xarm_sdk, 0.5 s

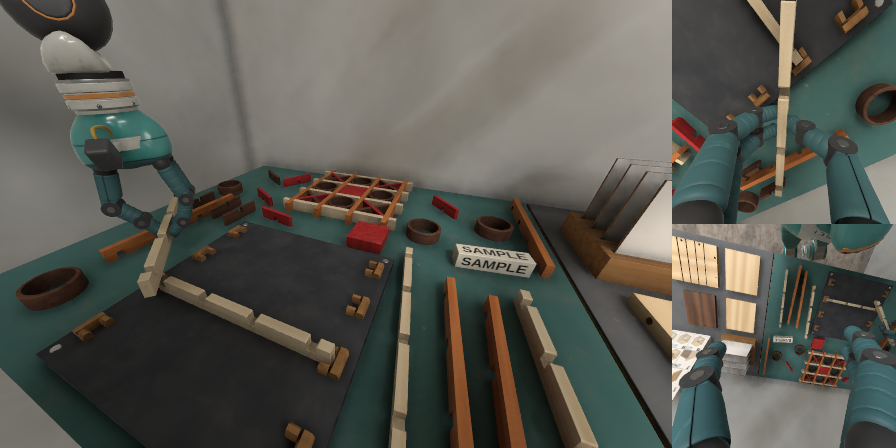R 319 -150 1261, 0 0 -100, 0 100 0, 126, tips 0 -75 146, 12 74 147, -12 74 147. L 443 304 889, 4 -2 -100, -54 84 -4, 3, tips 0 9 144, 12 -11 146, -12 -11 146. Base. Head 10 30. Camera 197 15 1058, 85 15 -50, 17 -99 0
right.set_servo_cartesian([318.5, -150.5, 1261.1, 179.9, 0.0, 179.9])
right.set_gripper_position(850)
right.move_thumb(0.0, -74.9, 145.6)
right.move_index(11.5, 73.6, 146.7)
right.move_middle(-11.5, 73.6, 146.7)
left.set_servo_cartesian([442.8, 304.4, 888.6, -177.9, 1.1, -147.3])
left.set_gripper_position(22)
left.move_thumb(0.0, 9.0, 144.3)
left.move_index(11.5, -11.4, 145.8)
left.move_middle(-11.5, -11.4, 146.1)
base.move(0.0, 0.0, 0.0)
head.move(9.8, 30.1)

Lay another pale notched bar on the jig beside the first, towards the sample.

right.set_servo_cartesian([318.5, -150.6, 1261.1, 179.9, 0.0, 179.9])
left.set_servo_cartesian([425.4, 178.0, 886.1, -177.7, 1.1, -114.9])
left.set_gripper_position(0)
left.move_thumb(0.0, -20.4, 124.6)
left.move_index(11.5, 13.5, 132.1)
left.move_middle(-11.5, 14.6, 132.1)
base.move(0.0, 0.1, 0.0)
